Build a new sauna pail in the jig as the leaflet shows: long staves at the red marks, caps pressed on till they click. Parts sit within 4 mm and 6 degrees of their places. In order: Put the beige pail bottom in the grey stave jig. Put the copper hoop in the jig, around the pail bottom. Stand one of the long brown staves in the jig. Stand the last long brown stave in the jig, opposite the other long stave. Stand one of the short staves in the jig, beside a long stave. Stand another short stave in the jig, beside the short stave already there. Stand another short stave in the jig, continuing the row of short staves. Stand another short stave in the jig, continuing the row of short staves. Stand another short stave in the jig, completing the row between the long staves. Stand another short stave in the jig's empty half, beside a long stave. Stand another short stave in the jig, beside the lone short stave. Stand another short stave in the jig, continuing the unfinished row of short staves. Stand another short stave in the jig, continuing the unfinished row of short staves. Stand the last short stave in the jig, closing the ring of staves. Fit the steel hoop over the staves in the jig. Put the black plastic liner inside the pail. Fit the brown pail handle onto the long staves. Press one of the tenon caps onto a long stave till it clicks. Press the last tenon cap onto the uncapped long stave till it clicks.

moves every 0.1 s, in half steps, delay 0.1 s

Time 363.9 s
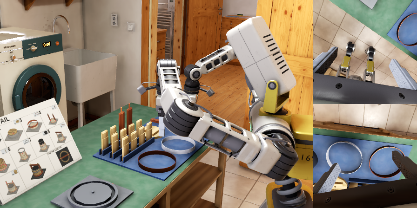C520 R541657631500600500480500402110e605574651 L511633554500600500519500598110e520593484

hold
R500494500 L500494500
R500480500e500482500 L500480500e500482500
R500468500e498464500 L500468500e500466500
R500464500e498460501 L500466500e498462500
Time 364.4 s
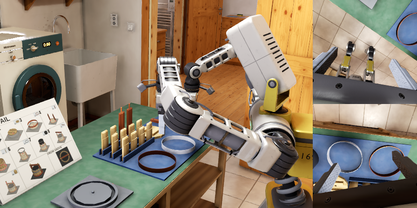C520 R541655631500600500480500402110e605573651 L511631554500600500519500598110e520591484

R500474500e498472501 L500476500e498472500
L500488500
hold
hold
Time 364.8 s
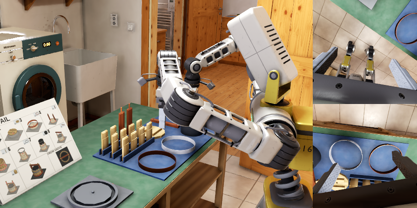C520 R541649631500600500480500402110e604567651 L511625554500600500519500598110e520585484

hold
hold
B501500501
B505500510
B513500526
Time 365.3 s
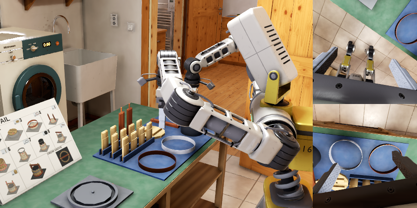C520 R540649631500600500481500402110e604567651 L510625554500600500519500598110e520585484

B521501542
R495500497 L495502497 B528502555
R497500497 B532502564
B534502568
